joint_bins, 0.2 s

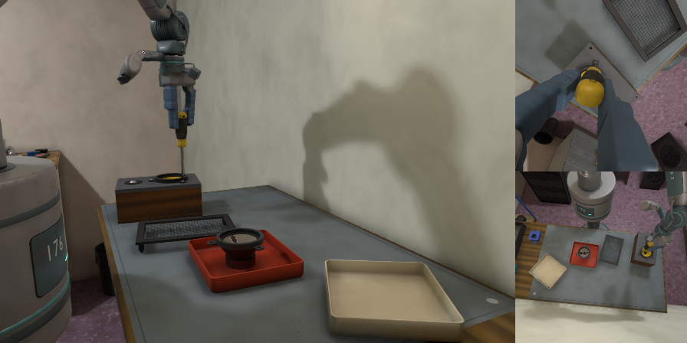R joints -56 34 97 0 49 -69, 351 471 1058, 0 0 -100, -82 -57 0, 28. Torso joints 280. Base. Camera 365 -644 1140, 18 96 -19, 98 -19 -2

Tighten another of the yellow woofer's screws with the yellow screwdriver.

126 129 125 127 129 211 0 128 128 128 128
